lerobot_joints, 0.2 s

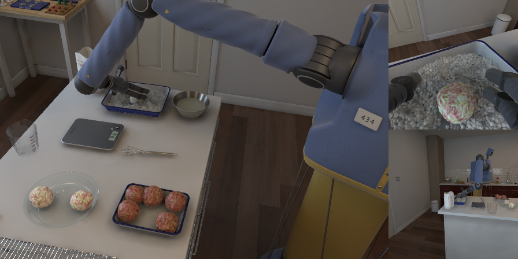R joints -45 111 -38 74 -71 31 -17, 17 -1023 977, -83 7 -56, 9 100 0, 94, tips 0 -59 176, 15 57 178, -15 57 179. Torso joints 805. Base. Camera 1088 -60 1890, -67 -40 -62, -55 83 6
{"j1.pos": -45.5, "j2.pos": 110.7, "j3.pos": -38.1, "j4.pos": 74.3, "j5.pos": -70.7, "j6.pos": 30.5, "j7.pos": -17.0, "grip.pos": 62, "thumb_x.pos": 0.0, "thumb_y.pos": -59.2, "thumb_z.pos": 176.4, "index_x.pos": 15.2, "index_y.pos": 57.5, "index_z.pos": 177.9, "middle_x.pos": -15.2, "middle_y.pos": 57.3, "middle_z.pos": 178.5, "t1.pos": 805.3, "forward.pos": 0.0, "left.pos": 0.0, "turn_left.pos": 0.0}

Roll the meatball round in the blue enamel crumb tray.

{"j1.pos": -47.7, "j2.pos": 110.3, "j3.pos": -35.0, "j4.pos": 73.7, "j5.pos": -71.6, "j6.pos": 30.3, "j7.pos": -16.9, "grip.pos": 50, "thumb_x.pos": 0.0, "thumb_y.pos": -46.2, "thumb_z.pos": 176.4, "index_x.pos": 15.2, "index_y.pos": 45.5, "index_z.pos": 177.9, "middle_x.pos": -15.2, "middle_y.pos": 46.3, "middle_z.pos": 177.5, "t1.pos": 805.2, "forward.pos": 0.0, "left.pos": 0.1, "turn_left.pos": 0.0}
